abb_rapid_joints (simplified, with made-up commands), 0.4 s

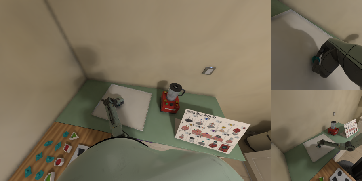R joints 4 18 77 -30 -73 58, 664 -133 15, 1 0 -100, 52 -85 0, 1, tips 22 40 127, 25 69 130, 8 52 86, -14 48 76. Torso joints 766. Base. Head -29 49. Camera 98 -37 893, 57 -31 -76, -48 -88 0
MoveAbsJ [4.4,17.9,76.6,-30.5,-73.1,57.9], v10, fine, tool0;
g_MoveTo 1.5;
Set_thumb [22.4,39.9,127.4];
Set_index [24.6,69.4,129.7];
Set_middle [7.9,51.6,86.1];
Set_ring [-13.5,48.3,76.2];
Set_torso [765.8];
Set_base [0.0,0.0,0.0];
Set_head [-28.6,49.3];

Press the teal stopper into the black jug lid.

MoveAbsJ [4.4,17.9,77.1,-30.4,-73.5,57.6], v10, fine, tool0;
g_MoveTo 0.0;
Set_thumb [24.3,53.8,121.4];
Set_index [27.1,56.9,123.7];
Set_middle [7.9,51.9,79.3];
Set_ring [-13.5,49.4,71.2];
